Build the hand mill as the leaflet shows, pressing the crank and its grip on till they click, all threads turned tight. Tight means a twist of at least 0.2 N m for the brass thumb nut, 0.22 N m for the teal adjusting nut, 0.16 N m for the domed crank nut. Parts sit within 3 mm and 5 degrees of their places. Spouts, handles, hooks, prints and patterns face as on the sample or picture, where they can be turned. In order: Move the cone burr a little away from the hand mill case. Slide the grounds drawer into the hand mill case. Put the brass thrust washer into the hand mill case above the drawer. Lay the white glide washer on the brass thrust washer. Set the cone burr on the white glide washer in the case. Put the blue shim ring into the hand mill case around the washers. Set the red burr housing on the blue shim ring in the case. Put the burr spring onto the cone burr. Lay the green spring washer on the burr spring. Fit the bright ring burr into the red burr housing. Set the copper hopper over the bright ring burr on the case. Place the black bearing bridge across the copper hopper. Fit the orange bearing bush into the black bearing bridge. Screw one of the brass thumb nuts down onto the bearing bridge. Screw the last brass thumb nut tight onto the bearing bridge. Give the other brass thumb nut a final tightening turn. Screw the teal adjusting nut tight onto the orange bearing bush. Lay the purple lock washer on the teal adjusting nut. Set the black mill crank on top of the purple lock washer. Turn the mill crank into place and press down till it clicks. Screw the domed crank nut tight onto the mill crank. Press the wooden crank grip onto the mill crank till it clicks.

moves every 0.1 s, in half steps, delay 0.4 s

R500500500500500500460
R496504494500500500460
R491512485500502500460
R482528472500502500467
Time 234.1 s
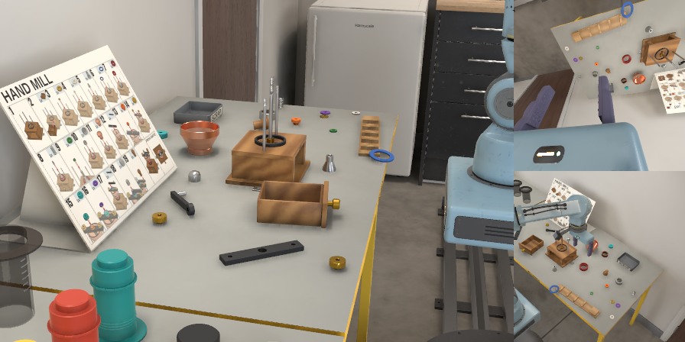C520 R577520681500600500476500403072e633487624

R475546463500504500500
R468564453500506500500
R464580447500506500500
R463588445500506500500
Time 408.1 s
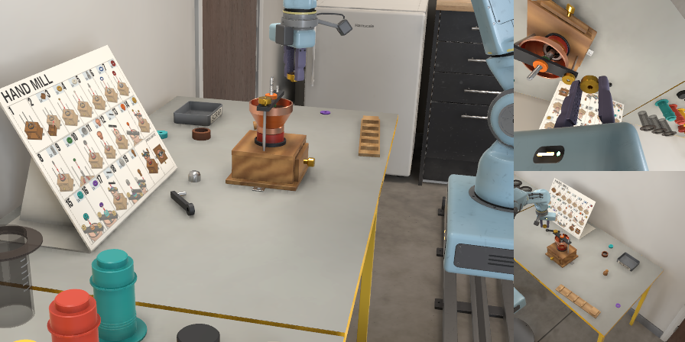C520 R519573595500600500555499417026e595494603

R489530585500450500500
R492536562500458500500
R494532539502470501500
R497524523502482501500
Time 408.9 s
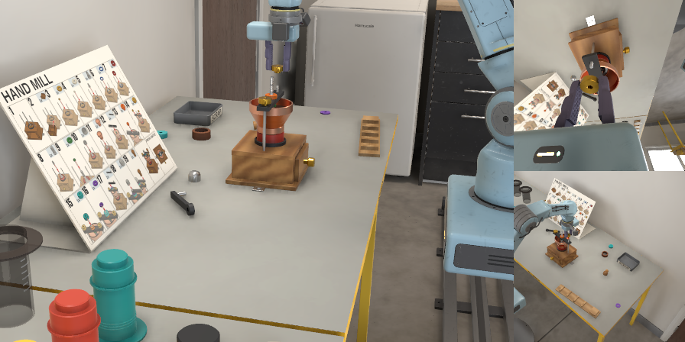C520 R514579631500600500597500475026e591501624

hold
hold
hold
R501510498
R501520498
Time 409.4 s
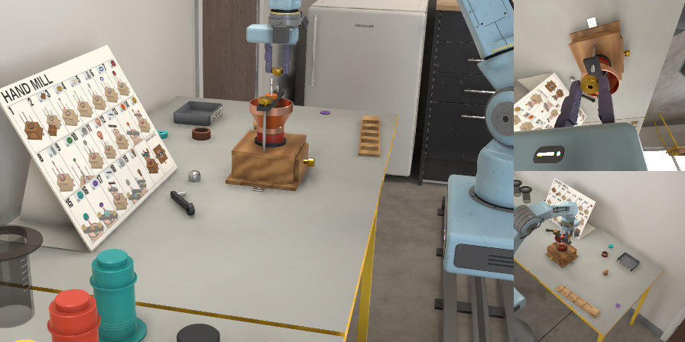C520 R514580632500600500597500477026e590502625

R501524498
R500520500
R502518501
R500518500
R500518500
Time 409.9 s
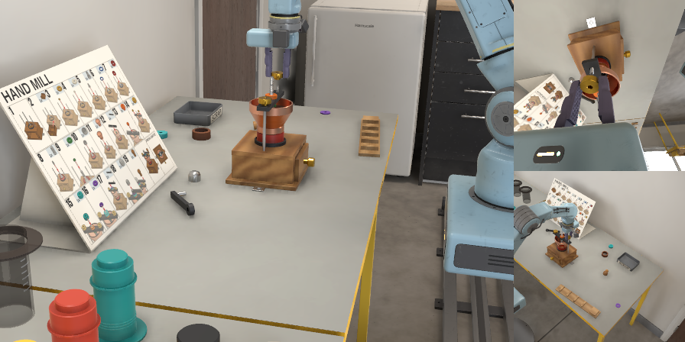C520 R514583632500600500597500477026e590502626

R500516500
hold
R500504500
hold
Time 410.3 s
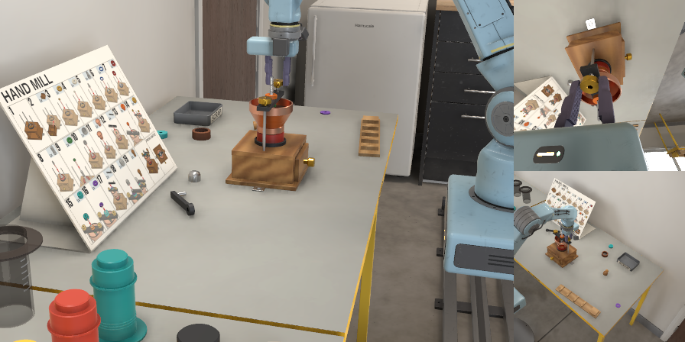C520 R514587631500600500597500477026e589503627

hold
R499504497500526500500
R496504494500558500500
R494504493500584500500
R492504492500598500500
R490504493500606500500
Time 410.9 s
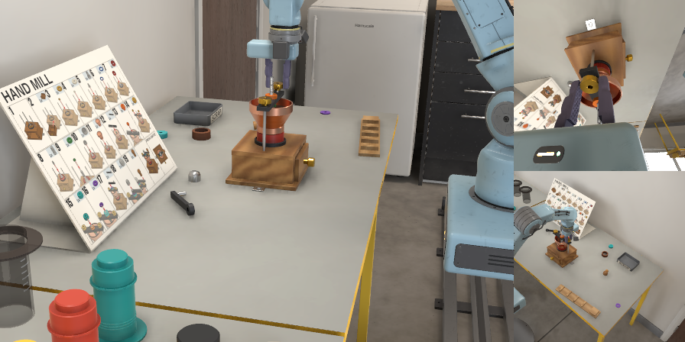C520 R514588631500600500597500475025e588504627

R489502495500606500500
R488502497501610498500e485502480
R487502501501610498500e484502482
R488502503500614500500e483502479
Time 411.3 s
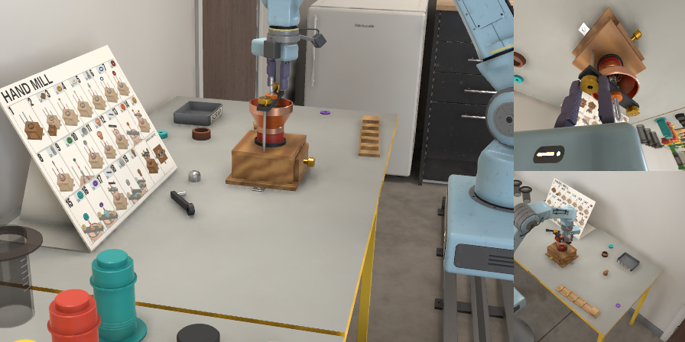C520 R513588630500600500562500422025e587502622

R487502505502614501500e483502479
R490502509501612498500
R491500511500614500500
R493500512500614500500
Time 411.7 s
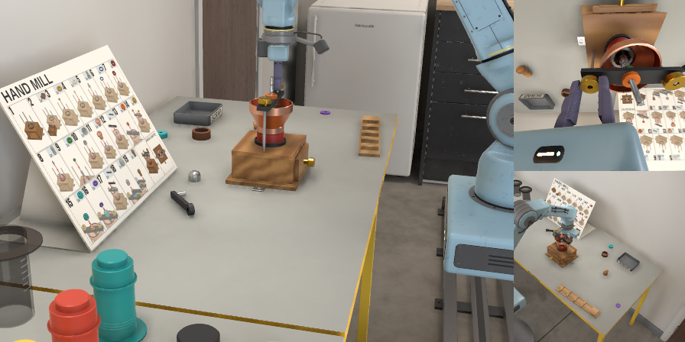C520 R511588629500600500486500401025e584502618

R494500513501612498500
R498500514501614498500
R500500515500614500500
R504500515500612500500
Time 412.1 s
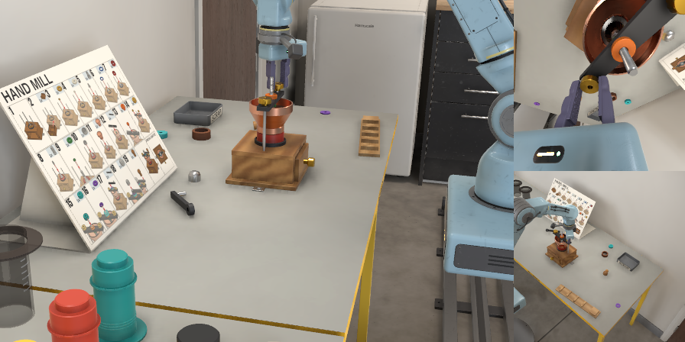C520 R509588630500600500417499444025e580503613

R505500513501612498500
R509500510501610498500
R511498509500612500500e496498483
R512498507500612500500e499498482
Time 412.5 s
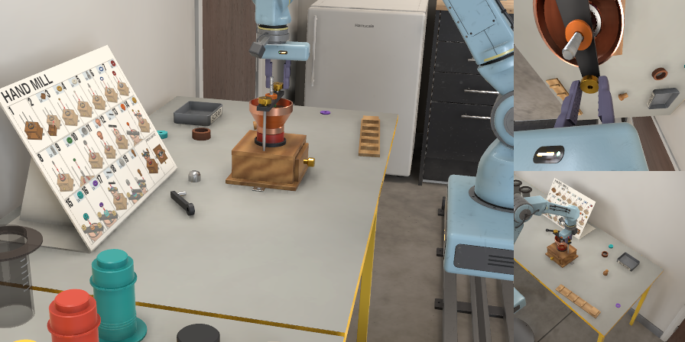C520 R508588633500600500403500525025e578503608

R513498506500612500500e497498477
R514498502500612500500e496498474
R513498499500610500500e496498474
R512498499500596500500e497498477
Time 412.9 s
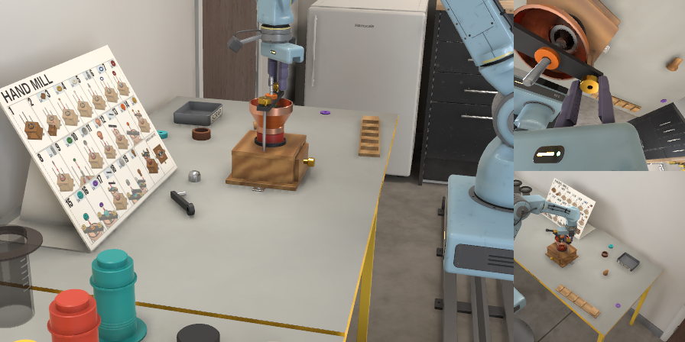C520 R510588635500600500454500589025e576503604

R508498497500578500500e498498479
R505498498500546500500
R503498499500516500500
hold
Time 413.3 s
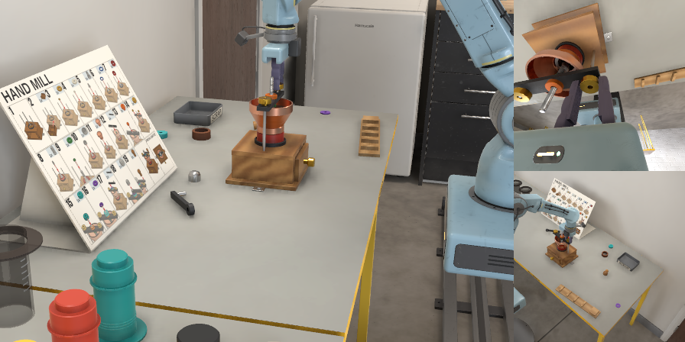C520 R512589635500600500533500594025e575502599

hold
R502498501500500500511
hold
hold
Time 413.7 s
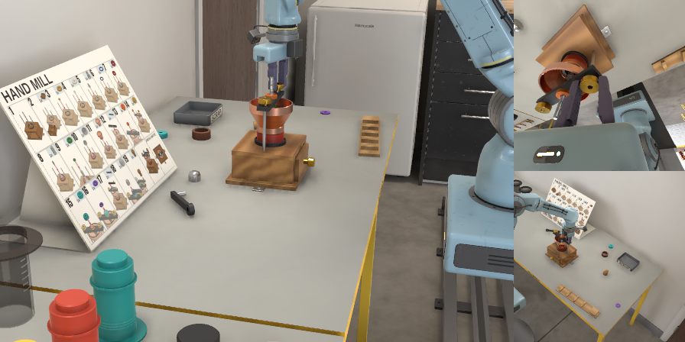C520 R513589635500600500559500581025e575502596

hold
R497500501500490500500
R498502505500464500500
R496502509500436500500
R490500509500410500500
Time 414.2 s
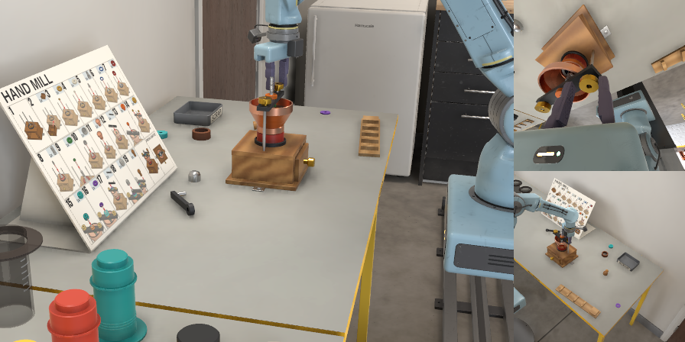C520 R513588635500600500559500581037e575502596

R485500504501394498500
R483502499501390498500
R485502495498390499500
R485500494498390499500
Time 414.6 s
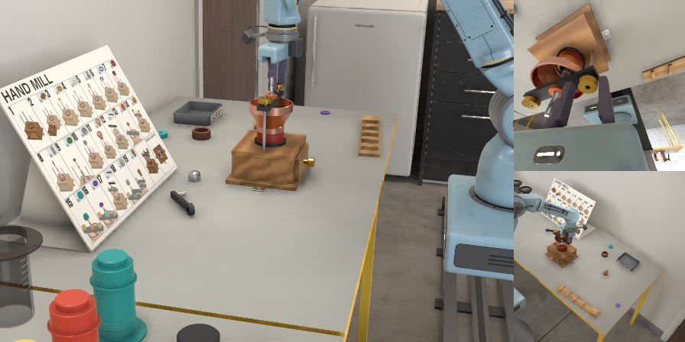C520 R513589636500600500536500593037e575502598

R486500492500390500500
R490500487500388500500
R493500486500390500500
R496500485500390500500e511500525
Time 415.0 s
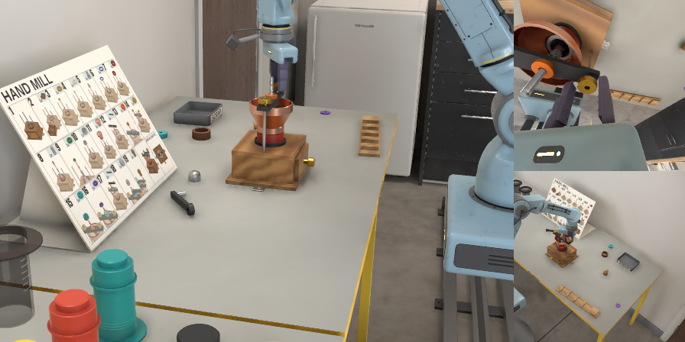C520 R510589636500600500458500591037e575503603

R498500484500390500500
R503500484500388500500
R505500485500390500500
R508500486498388499500
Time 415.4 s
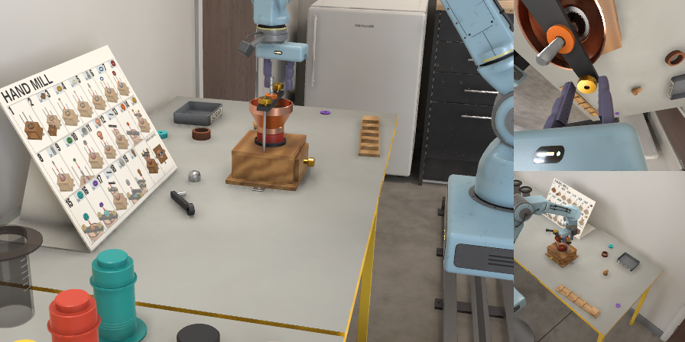C520 R507588634500600500404500529037e576503608

R511500490498390499500
R513500490500390500500
R515500491500390500500
R515500496500390500500
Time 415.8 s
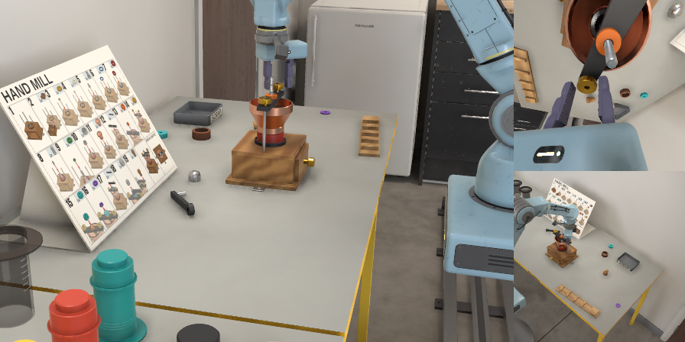C520 R508588630500600500414500449037e579503612

R517500501500390500500
R516500503499390502500e522500529
R515500506499392502500e521502531
R513500510500396500500e516502529
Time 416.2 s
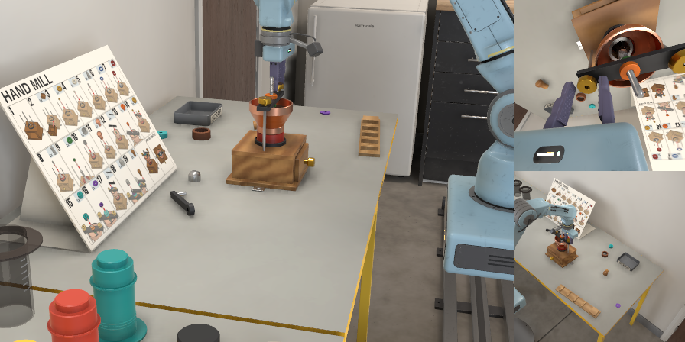C520 R510588628500600500479500402037e582502616

R510500511500396500500
R508500512500394500500
R505500513500396500500
R499500513500412500500
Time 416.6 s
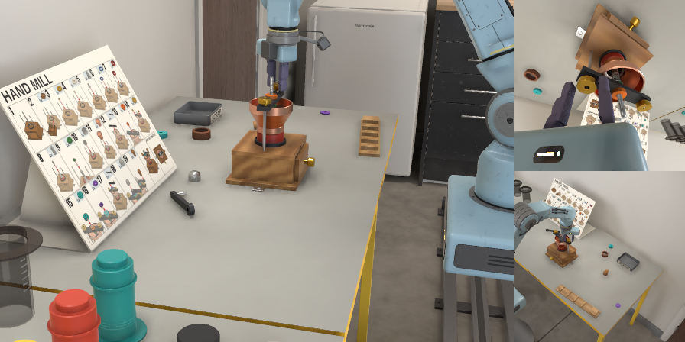C520 R514588629500600500558500418037e587502622

R493500510498430499483
R494500504498460499500
hold
hold
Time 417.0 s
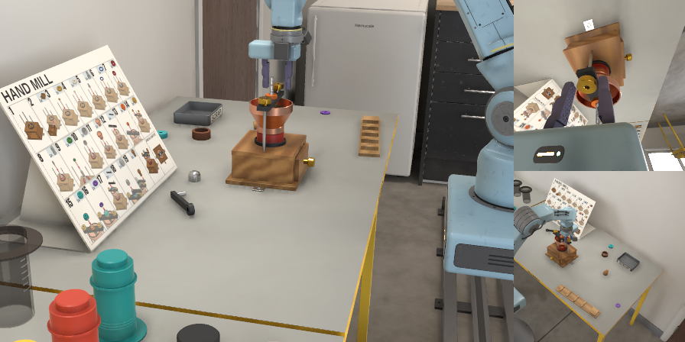C520 R515588631500600500599500483037e589503628

R500500500
hold
R500500500500504500490
R499500497500528500500
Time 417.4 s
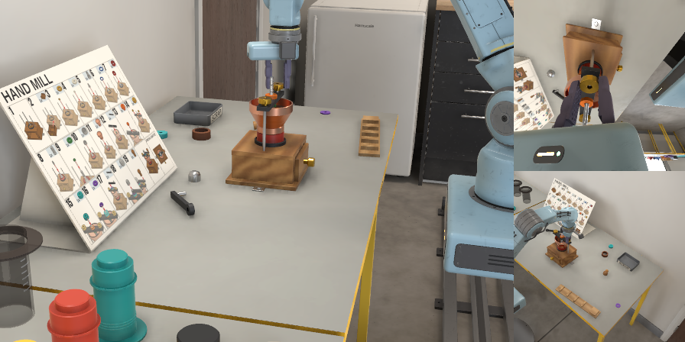C520 R515588633501600500599500516026e589505631

R500500496500556500500
R499500493502580501500
R496500489502598501500
R493500490500604500500e491494476
R492500492500604500500e490496478
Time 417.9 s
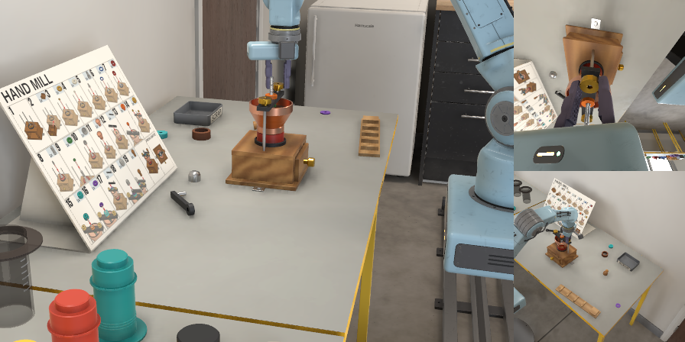C520 R514588632501600500600499507026e589505630

R492500494502606501500e487496475
R489500495501606498500
R487500499501608498500
R488500501502610501500
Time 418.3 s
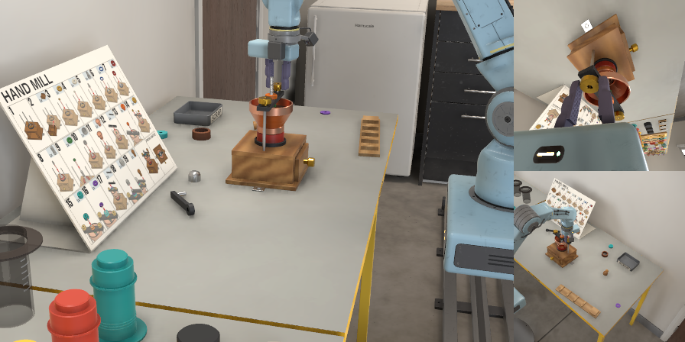C520 R514588630500600500582500443026e587503625

R488500503502610501500
R489500506501610498500
R490500507501610498500
R492500509501610498500
